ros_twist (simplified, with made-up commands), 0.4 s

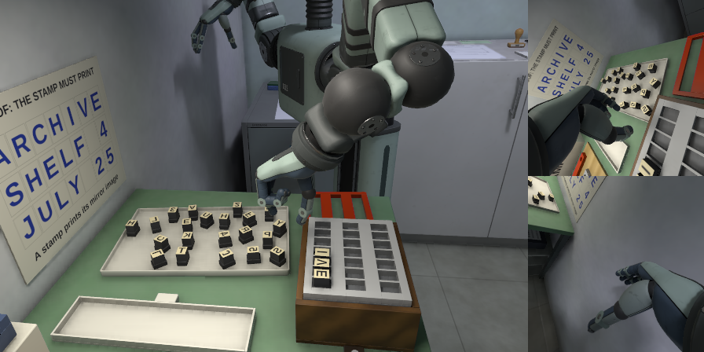R 283 -138 251, 0 0 -100, 100 0 0, 81, tips 13 -10 103, 18 89 104, 3 90 105, -11 90 102. L 363 485 121, 1 2 -100, -57 82 1, 20, tips 12 -17 104, 13 -62 105, 5 -36 62, -9 -34 55. Base. Camera 547 906 425, -30 -83 -47, -93 37 -5

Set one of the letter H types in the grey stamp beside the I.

right_twist: {linear: {x: 0.000, y: 0.000, z: 0.000}, angular: {x: 0.00, y: 0.00, z: 0.00}}
right_gripper: {position: 0.081}
right_thumb: {thumb_x: 0.000, thumb_y: 0.000, thumb_z: 0.000}
right_index: {index_x: 0.000, index_y: 0.000, index_z: 0.000}
right_middle: {middle_x: 0.000, middle_y: 0.000, middle_z: 0.000}
right_ring: {ring_x: 0.000, ring_y: 0.000, ring_z: 0.000}
left_twist: {linear: {x: 0.064, y: -0.216, z: -0.024}, angular: {x: 0.01, y: 0.00, z: -1.38}}
left_gripper: {position: 0.020}
left_thumb: {thumb_x: 0.000, thumb_y: 0.000, thumb_z: 0.000}
left_index: {index_x: 0.000, index_y: 0.000, index_z: 0.000}
left_middle: {middle_x: 0.000, middle_y: 0.000, middle_z: 0.000}
left_ring: {ring_x: 0.000, ring_y: 0.000, ring_z: 0.000}
cmd_vel: {linear: {x: 0.000, y: 0.000}, angular: {z: 0.000}}
